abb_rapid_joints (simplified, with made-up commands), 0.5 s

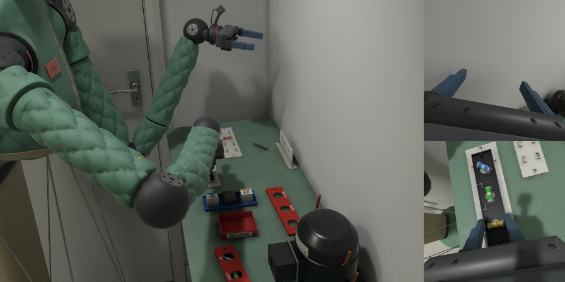R joints 69 35 -99 118 -107 52 -18, 553 58 40, -10 48 -87, 98 18 -1, 41. L joints 18 -7 19 134 31 -76 155, 728 296 375, 96 -28 -11, -28 -96 3, 110. Torso joints 809. Camera 679 -1462 986, -6 87 -49, 100 4 -5
T_ROB_R: MoveAbsJ [69.0,35.4,-98.9,118.2,-106.7,52.2,-18.0], v10, fine, tool0;
T_ROB_R: g_MoveTo 40.9;
T_ROB_L: MoveAbsJ [18.3,-7.0,19.4,134.4,31.4,-76.0,155.4], v10, fine, tool0;
T_ROB_L: g_MoveTo 110.0;
Set_torso [808.6];

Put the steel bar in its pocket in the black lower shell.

T_ROB_R: MoveAbsJ [70.7,26.0,-94.5,110.6,-113.8,59.5,8.6], v300, fine, tool0;
T_ROB_R: g_MoveTo 79.9;
